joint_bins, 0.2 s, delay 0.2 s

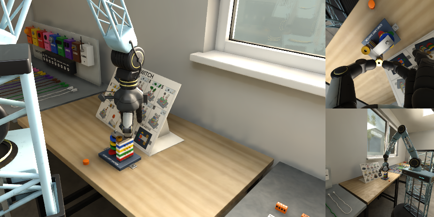R joints 73 21 7 133 -6 26 -38, 248 -420 116, 0 0 -100, 92 -38 0, 13, tips 0 -21 158, 30 96 175, 0 16 160, -30 103 173. Torso joints 550. Camera -610 -166 636, 83 -37 -43, -39 -92 3

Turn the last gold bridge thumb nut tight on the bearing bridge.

128 128 128 128 128 128 129 31 128 126 128 128 128 128 128 130 128 128 128 128 128
